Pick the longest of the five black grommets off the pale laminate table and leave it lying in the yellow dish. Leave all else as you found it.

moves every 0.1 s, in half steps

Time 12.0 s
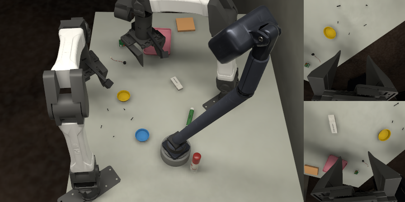C556 R503736462501600498420500439075 L453736426502600499419501442075

L500500500500500500460
R509500508 L513502500503514500460
R523498516 L534506500508534496460
R544496532 L564514496511558496474
R570494551 L594520487511580496500
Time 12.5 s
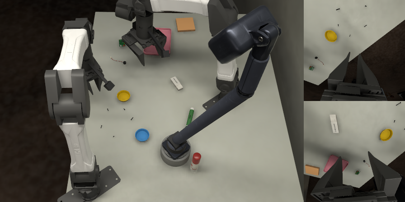C556 R505737464502600498420500440075 L457737426502600500412502452024

R588488563 L616526482512594495500
R596484569 L625528482514598493500
R594484568 L620540481512600492500
R595490564 L613558480506600492500
R591494560 L596570479502600494500
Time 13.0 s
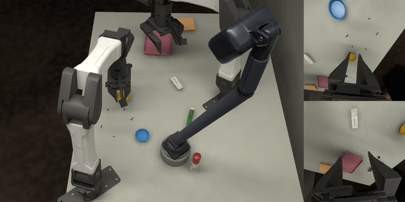C556 R520735477501600498418500443075 L478744421504600500400504506024

R586498553 L576580478501598496500
R572500545 L549584479497590497500
R560498534 L526582478493578499500
R543498523 L511562483494560498500
L505542494497542497500
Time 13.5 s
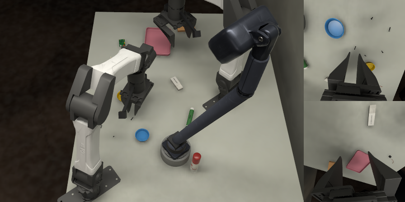C556 R530735484501600497419500442075 L485754416503600496411505546024

hold
R512498502
L507516498
L507530498
L509554502497508497500
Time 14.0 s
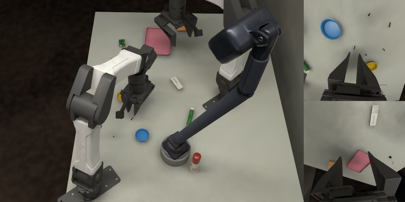C556 R532735485501600497420500440075 L485756417504600498416505554024

L509568502496508499500
L507570498
L507560495496508499500
L507542495496506499500
L507530495
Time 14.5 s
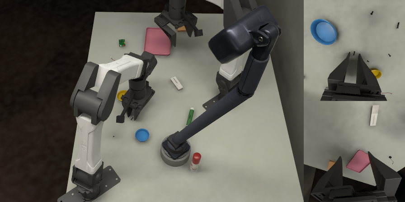C556 R532735485501600497420500440075 L485764417503600496416505555024

hold
hold
L507522495497506497476
hold
hold
hold
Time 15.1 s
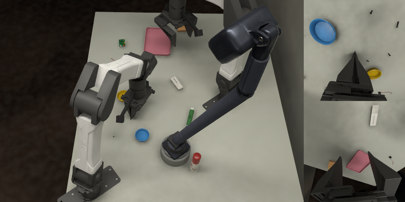C556 R532735485501600497420500440075 L485764417503600496417504555001

L506512492
L505474491496502499500
L502438491
L499420502497500497500
L503414515502500494500
L503430518505500494500
hold
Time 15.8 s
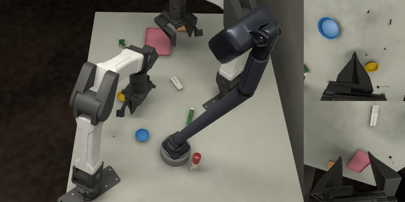C556 R532735485501600497420500440075 L485756419503600496417505555001

hold
hold
L481484523494502501500
L465486551491504505500
L449492595
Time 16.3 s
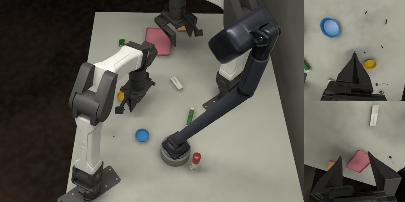C556 R532735485501600497420500440075 L484754419502600495417505555001

L440510622493502505500
L440528609
L448532584493504505500
L463526550
hold
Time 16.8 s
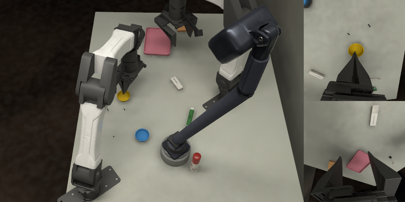C556 R532735485501600497420500440075 L476756440502600494415504553001

hold
hold
L496520507500502500500
L503536513504500495500
L504548511
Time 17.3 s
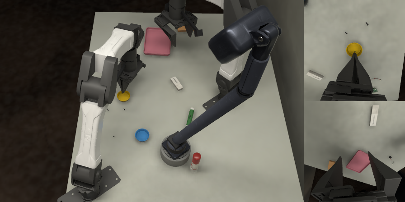C556 R532735485501600497420500440075 L476756441502600494416505554001

L502558504501500496500
L500554497497500497500
L500546497
hold
hold
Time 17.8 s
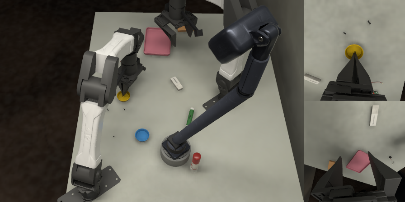C556 R532735485501600497420500440075 L476762441502600495416505554001

hold
L498524496494500498500
hold
L498524493
hold
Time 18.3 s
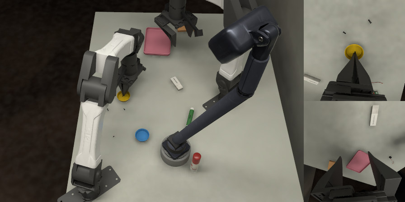C556 R532735485501600497420500440075 L476762442503600496416505554001

L498524493
L498526493
hold
L498526493494500498513
hold
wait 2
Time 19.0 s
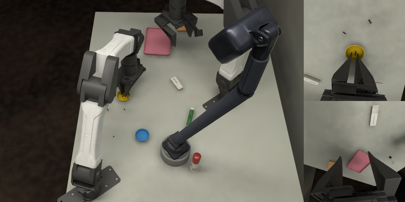C556 R532735485501600497420500440075 L476763442503600496416505554014

L496516492
L497480482493500499500
L496440473490500499500
L498408475
L500382484497500497500
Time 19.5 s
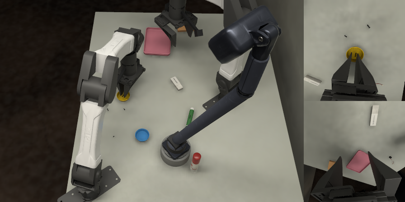C556 R532735485501600497420500440075 L476759439502600491416506554014

L503374500
L503384503507500495510
L502408501
L502434501
hold
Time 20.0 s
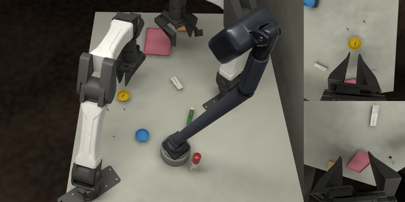C556 R532735485501600497420500440075 L476744442503600495416505554024

L501470496
hold
hold
hold
hold
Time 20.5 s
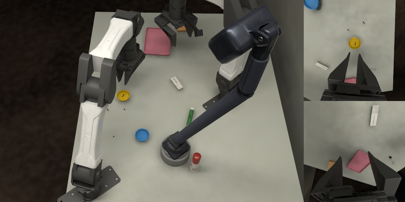C556 R532735485501600497420500440075 L476743441502600494416505554024

hold
hold
hold
hold
hold
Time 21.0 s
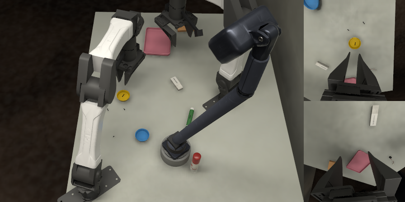C556 R532735485501600497420500440075 L476743441502600494416505554024

hold
hold
hold
hold
hold
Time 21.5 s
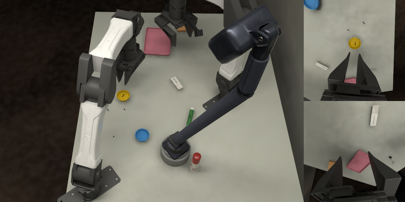C556 R532735485501600497420500440075 L476743441502600494416505554024

done
